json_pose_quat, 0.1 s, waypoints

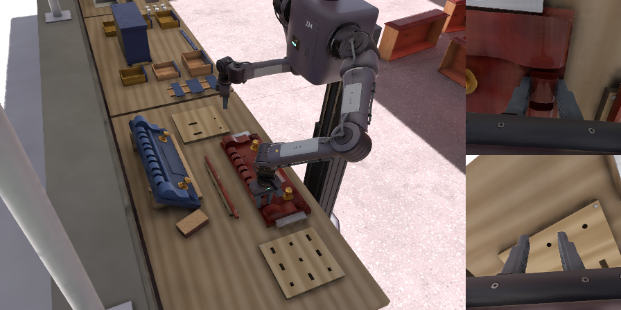R 291 -340 104, 0 0 -100, 44 90 0, 37. L 361 237 38, 0 0 -100, 100 0 0, 33. Base. Camera 827 1035 1137, -28 -68 -68, -93 38 1
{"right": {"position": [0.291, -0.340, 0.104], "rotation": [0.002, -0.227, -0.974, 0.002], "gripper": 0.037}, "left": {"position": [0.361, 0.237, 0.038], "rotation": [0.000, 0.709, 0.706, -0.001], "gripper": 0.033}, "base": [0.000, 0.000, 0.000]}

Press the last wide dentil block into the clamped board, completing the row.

{"right": {"rotation": [0.002, -0.226, -0.974, 0.002]}, "left": {"position": [0.361, 0.236, 0.030], "rotation": [0.004, 0.708, 0.707, 0.002], "gripper": 0.000}, "base": [0.000, 0.000, -0.001]}
